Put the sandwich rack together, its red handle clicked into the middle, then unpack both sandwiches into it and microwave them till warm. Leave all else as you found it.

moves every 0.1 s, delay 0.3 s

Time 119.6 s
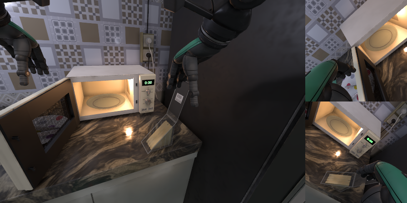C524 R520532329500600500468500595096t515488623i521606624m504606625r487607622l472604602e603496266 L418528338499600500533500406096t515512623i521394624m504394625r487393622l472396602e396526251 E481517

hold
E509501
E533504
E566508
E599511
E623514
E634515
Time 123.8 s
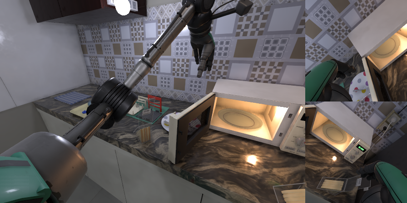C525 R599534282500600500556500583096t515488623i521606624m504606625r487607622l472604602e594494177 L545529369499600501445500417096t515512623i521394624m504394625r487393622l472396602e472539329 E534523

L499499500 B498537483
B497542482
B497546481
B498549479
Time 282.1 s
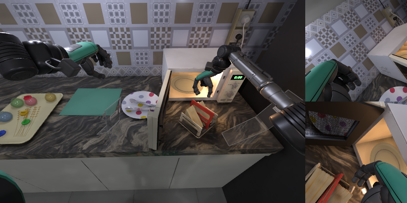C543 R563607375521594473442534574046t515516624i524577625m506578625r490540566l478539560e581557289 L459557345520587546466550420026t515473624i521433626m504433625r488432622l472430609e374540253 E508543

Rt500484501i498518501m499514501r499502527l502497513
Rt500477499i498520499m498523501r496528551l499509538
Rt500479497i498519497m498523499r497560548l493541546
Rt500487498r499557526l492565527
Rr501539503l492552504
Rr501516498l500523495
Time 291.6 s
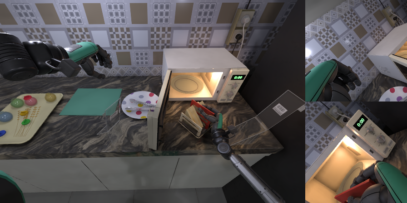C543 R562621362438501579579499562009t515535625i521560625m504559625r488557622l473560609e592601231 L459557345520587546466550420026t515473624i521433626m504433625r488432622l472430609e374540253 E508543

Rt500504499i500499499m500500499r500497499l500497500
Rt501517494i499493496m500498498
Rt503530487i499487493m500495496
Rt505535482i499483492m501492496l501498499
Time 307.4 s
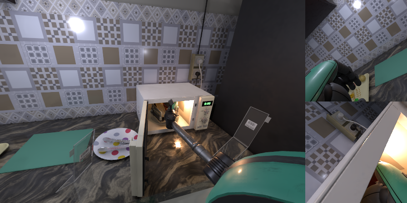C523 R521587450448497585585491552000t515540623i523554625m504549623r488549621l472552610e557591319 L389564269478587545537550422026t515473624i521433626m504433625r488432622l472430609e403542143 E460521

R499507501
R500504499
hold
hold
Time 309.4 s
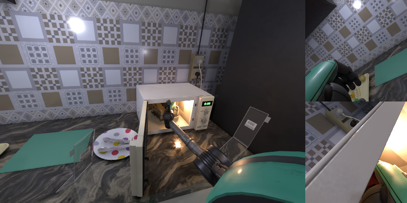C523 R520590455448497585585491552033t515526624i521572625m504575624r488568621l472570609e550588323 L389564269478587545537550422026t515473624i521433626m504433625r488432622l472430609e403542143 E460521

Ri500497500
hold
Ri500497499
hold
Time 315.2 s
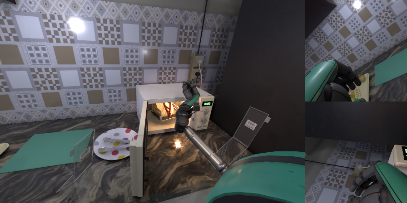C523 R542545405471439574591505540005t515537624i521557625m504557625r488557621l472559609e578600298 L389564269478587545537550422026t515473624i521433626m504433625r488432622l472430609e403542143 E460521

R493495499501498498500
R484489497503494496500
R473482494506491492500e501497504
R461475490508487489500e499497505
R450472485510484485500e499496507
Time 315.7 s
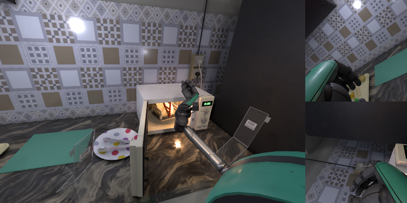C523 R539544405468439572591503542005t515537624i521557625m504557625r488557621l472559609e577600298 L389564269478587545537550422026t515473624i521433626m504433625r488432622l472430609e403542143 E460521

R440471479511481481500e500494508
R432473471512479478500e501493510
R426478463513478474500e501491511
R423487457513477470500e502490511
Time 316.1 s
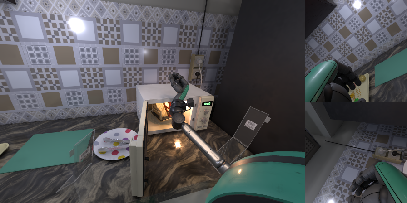C523 R520533399444439555579481559005t515537624i521557625m504557625r488557621l472559609e577599301 L389564269478587545537550422026t515473624i521433626m504433625r488432622l472430609e403542143 E460521

R423498452512478466500e502488511
R427511449512480463500e502488512
R435522450512483461500e503486512
R446534455510487459500e504485513
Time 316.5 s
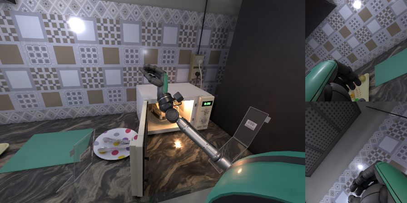C523 R487526381411461522542444572005t515537624i521557625m504557625r488557621l472559609e577595305 L389564269478587545537550422026t515473624i521433626m504433625r488432622l472430609e403543143 E460521

R458541461509491459500e505483513
R471548470509495459500e505483512
R484548479509499460500e504483511
R496546488508503462500e503484510
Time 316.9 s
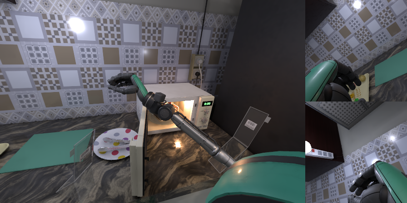C523 R461540360401515498487424564005t515537624i521557625m504557625r488557621l472559609e577591310 L389564269478587545537550422026t515473624i521433626m504433625r488432622l472430609e403542143 E460521

R506541496508506466500e503485509
R513535502508509470500e503487508
R517528506507510474500e502488507
R519520508506511478500e501490506
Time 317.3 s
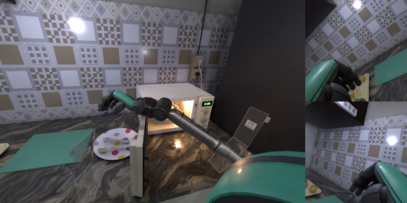C523 R456562353425566504447436556005t515537624i521557625m504557625r488557621l472559609e578585314 L389564269478587545537550422026t515473624i521433626m504433625r488432622l472430609e403543144 E460521

R519514508506511481500e500491505
R518509506505509485500e500493504
R515506505503507489500
R510504504502505493500
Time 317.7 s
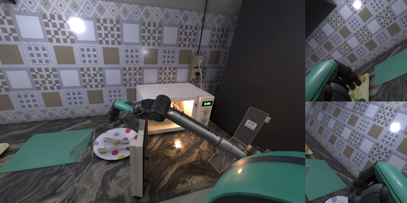C523 R465574356454586521436451559005t515537624i521557625m504557625r488557621l472559609e579580317 L389564269478587545537550422026t515473624i521433626m504433625r488432622l472430609e403543143 E460521

R505501502501503497500
R501500501501501499500
R500500500
hold
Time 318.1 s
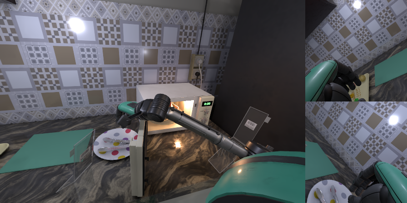C523 R471576359469591529435458563005t515537624i521557625m504557625r488557621l472559609e579578318 L389564269478587545537550422026t515473624i521433626m504433625r488432622l472430609e403542143 E460521

hold
R509500500
R517500500
R523499499
R526499498
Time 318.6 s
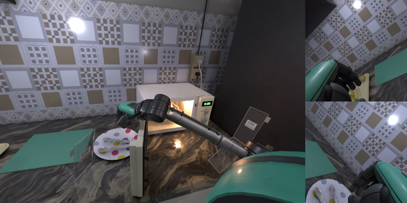C523 R471576359470590530435457563005t515537624i521557625m504557625r488557621l472559609e579578318 L389564269478587545537550422026t515473624i521433626m504433625r488432622l472430609e403542144 E460521

R532499496
R539500495
R545500498t499499500
R548500502l500499500
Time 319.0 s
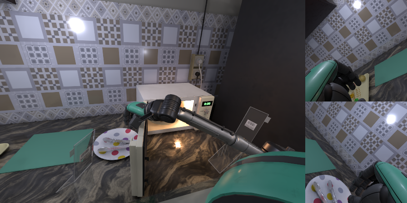C523 R480576359469590530435457563005t515537624i521557625m504557625r488557621l472559609e589575313 L389564269478587545537550422026t515473624i521433626m504433625r488432622l472430609e403542143 E460521

R547500507l500499500
R544500512
R541500517
R539499521
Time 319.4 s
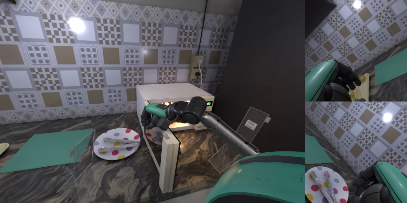C523 R499576358469590530435457563005t515537624i521557625m504557625r488557621l473559609e595586296 L389564269478587545537550422026t515473624i521433626m504433625r488432622l472430609e403542143 E460521

R537499526500500500500
R535500530
R532500534
R527499535
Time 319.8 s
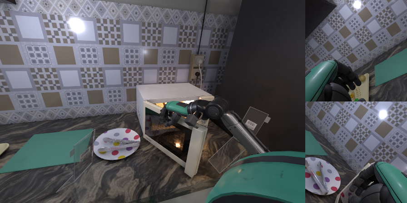C523 R517576365470591530435458563005t515537624i521557625m504557625r488557621l473559609e596591287 L389564269478587545537550422026t515473624i521433626m504433625r488432622l472430609e403542144 E460521

R520499533
R514499529
R511499527
R509499526e502487514
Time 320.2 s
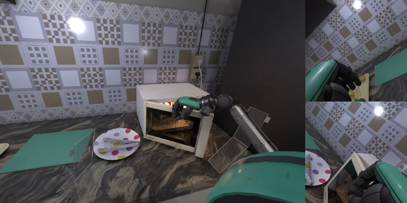C523 R530577379470591529435458563005t515537624i521557625m504557625r488557621l473559609e595589290 L389564269478587545537550422026t515473624i521433626m504433625r488432622l472430609e403542144 E460521

R506500524
R505500521
R503499519
R502499517
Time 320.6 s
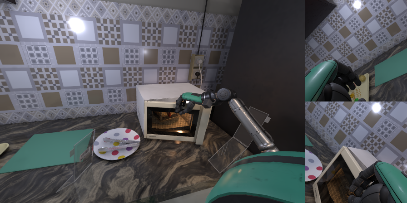C523 R535576391470591529435458563005t515537624i521557625m504557625r488557621l473559609e595584297 L389564269478587545537550422026t515473624i521433626m504433625r488432622l472430609e403542143 E460521

R501499516
R501500516
R500499515
R500500513
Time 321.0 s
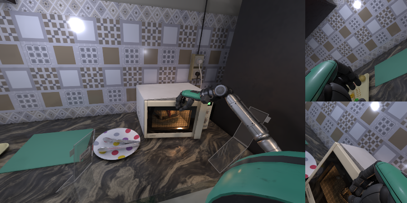C523 R537576399470591529435458563005t515537624i521557625m504557625r488557621l473559609e595580302 L389563269478587545537550422026t515473624i521433626m504433625r488432622l472430609e403542143 E460521

R499500510
R499499507
R499499504
hold
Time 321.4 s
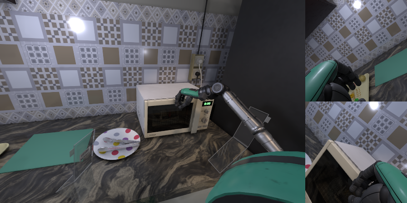C523 R537576406470591529435458563005t515537624i521557625m504557625r488557621l473559609e594576306 L389564269478587545537550422026t515473624i521433626m504433625r488432622l472430609e403542143 E460521

Rr499503501
hold
R501500499
R502501492r499504502
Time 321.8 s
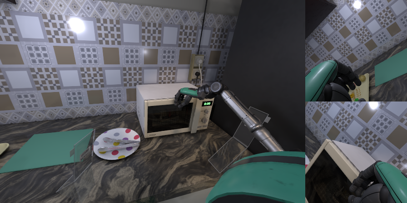C523 R536576408470591529435458563005t515537624i521557625m504557625r488555621l473559609e594574308 L389564269478587545537550422026t515473624i521433626m504433625r488432622l472430609e403542144 E460521

R504501483
R507500473r501500500
R509500467r500499499
R508500470
R506500479r500499500
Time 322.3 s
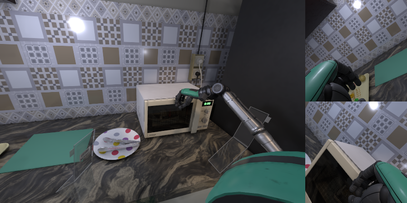C523 R537576404470591530435458563005t515537624i521557625m504557625r487559622l473559609e594577304 L389564269478587545537550422026t515473624i521433626m504433625r488432622l472430609e403542143 E460521

R503500489
hold
hold
hold
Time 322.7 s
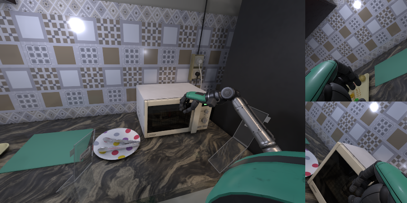C523 R541576393470591530435458563005t515537624i521557625m504557625r487557622l473559609e595585297 L389563269478587545537550422026t515473624i521433626m504433625r488432622l472430609e403542144 E460521

hold
Rt500495501i500507502m500497498r500499499
R500500500t499480503i498523503m501487485r501490492l502496498
Rt500464502i497538501m501483466r502480472l506483486
Rt501460498i496539496m500491458r502483455l508478466
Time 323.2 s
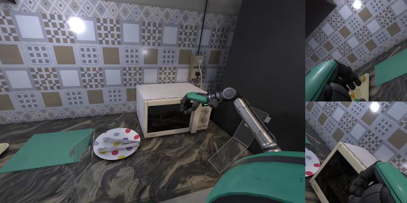C523 R541576391470591529435458563005t515537624i521557625m504557625r488557622l473559609e595585296 L389564269478587545537550422026t515473624i521433626m504433625r488432622l472430609e403542143 E460521

Rt501470496i496527495m500499470r501496459l504488460
Rm501504485r500505477l501498470
Ri498505498m501502494r500503492
Rr500501497l500500496
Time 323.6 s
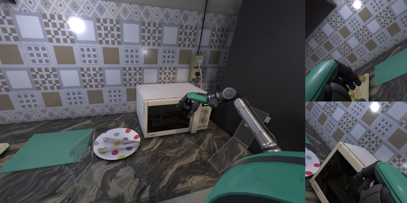C523 R541576391470591529435458563049t515503627i519594627m505540590r490536592l479541592e595585296 L389564269478587545537550422026t515473624i521433626m504433625r488432622l472430609e403542143 E460521

R501500498500501501500t500506501i499498501r500500497l499500496
R506500491501504503500t500512501i500492501e501508487
R513500483502509505500t500516501i500487501e500516475
R519500477503513506500t500513500i500489500
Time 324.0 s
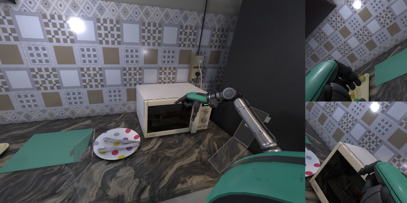C523 R541576391470591529435458563071t515488623i516605624m506544575r490540568l479539563e595585296 L389564269478587545537550422026t515473624i521433626m504433625r488432622l472430609e403542143 E460521

R521500475503515507500t500512500i500494499
R522501477502515508500t500507500i500493499
R522501482502515508500i500499500
R522501490503515508500t500511499i500491500m500500499r500500499l501500499
